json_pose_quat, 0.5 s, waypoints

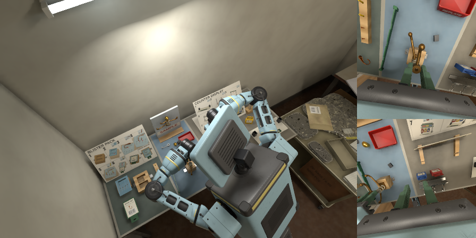R 410 -155 247, -1 0 -100, -31 -95 0, 34. L 438 59 154, 3 0 -100, -29 -96 -1, 21. Base. Camera 33 381 1394, 46 -34 -82, -70 -70 -11
{"right": {"position": [0.410, -0.155, 0.247], "rotation": [0.001, -0.988, 0.157, 0.005], "gripper": 0.034}, "left": {"position": [0.438, 0.059, 0.154], "rotation": [0.004, -0.989, 0.148, -0.016], "gripper": 0.021}, "base": [0.000, 0.000, 0.000]}

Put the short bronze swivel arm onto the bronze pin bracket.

{"right": {"position": [0.410, -0.154, 0.247]}, "left": {"position": [0.433, 0.062, 0.152], "rotation": [0.003, -0.989, 0.148, -0.017], "gripper": 0.000}}
